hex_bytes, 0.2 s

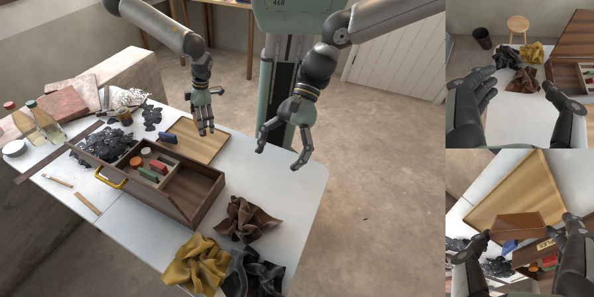R -124 619 718, -15 98 -8, 45 -1 -90, 91, tips 0 -57 145, 23 78 145, 0 51 147, -23 85 143. L 116 451 378, -41 70 -58, -82 0 57, 79, tips 0 49 145, 23 -48 146, 0 -47 147, -23 -48 146. Base. Camera 729, -3 74 67, 100 4 0

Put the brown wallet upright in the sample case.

6EA8776FC7E68077436718008008008008008008008008008008008007FF8027FB8008008005F8800800800800800800800800800800800800800800800
